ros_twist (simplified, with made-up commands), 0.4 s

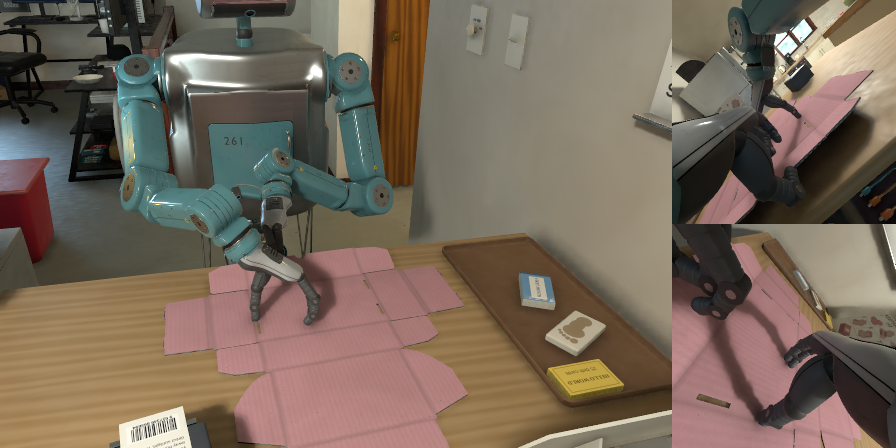R 618 24 15, 15 -2 -99, 22 97 1, 79, tips 12 0 124, 18 97 124, 4 92 125. L 470 21 28, 39 0 -92, -92 3 -39, 27, tips 16 -18 106, 16 -77 108, 6 -43 75. Base. Camera 1363 -27 593, -87 17 -47, 18 98 1

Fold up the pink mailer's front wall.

right_twist: {linear: {x: 0.000, y: 0.000, z: 0.000}, angular: {x: 0.00, y: 0.00, z: 0.00}}
right_gripper: {position: 0.076}
right_thumb: {thumb_x: 0.000, thumb_y: 0.000, thumb_z: 0.000}
right_index: {index_x: 0.000, index_y: 0.000, index_z: 0.000}
right_middle: {middle_x: 0.000, middle_y: 0.000, middle_z: 0.000}
left_twist: {linear: {x: 0.016, y: -0.001, z: 0.038}, angular: {x: 0.00, y: -0.22, z: 0.00}}
left_gripper: {position: 0.025}
left_thumb: {thumb_x: 0.000, thumb_y: 0.002, thumb_z: 0.000}
left_index: {index_x: 0.000, index_y: 0.000, index_z: 0.000}
left_middle: {middle_x: 0.000, middle_y: 0.000, middle_z: 0.000}
cmd_vel: {linear: {x: 0.000, y: 0.000}, angular: {z: 0.000}}
